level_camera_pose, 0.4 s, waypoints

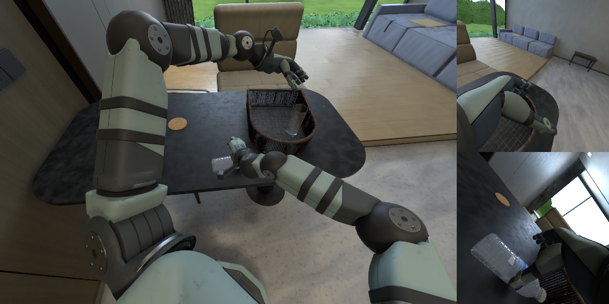R 15 521 409, -10 94 32, -20 -33 92, 81, tips 13 -10 103, 18 89 104, 3 90 105, -11 90 102. L 213 275 493, 66 52 -54, -57 -11 -81, 81, tips 13 8 104, 17 -87 105, 3 -87 105, -11 -87 103. Camera 628, 0 78 63, 100 0 0
R504630352490594532480467592081t500500500i500500500m500500500r500500500 L553569373566552446443489419081t500500500i500500500m500500500r500500500

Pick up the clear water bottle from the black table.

R504632353490594532480467592081t500502501i500497501m500497500r500497500 L553569373567551446443489419081t500501500
